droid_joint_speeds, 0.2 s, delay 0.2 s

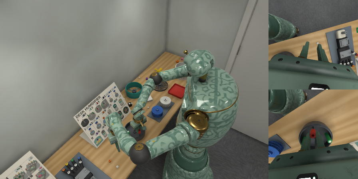R joints 79 -8 -98 74 -135 97 -91, 399 110 101, 1 -1 -100, 55 84 0, 19. L joints 104 51 -111 100 132 -117 39, 434 334 214, -23 25 -94, 74 67 1, 28. Torso joints 376. Base. Camera 132 837 1251, 26 -67 -69, -95 -30 -6

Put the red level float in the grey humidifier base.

[-0.04, -0.01, -0.02, -0.05, -0.01, -0.04, -0.01, 0.99, 0.00, 0.00, 0.00, 0.00, 0.00, 0.00, 0.00, 0.74, 0.000, 0.000, 0.000, 0.00]
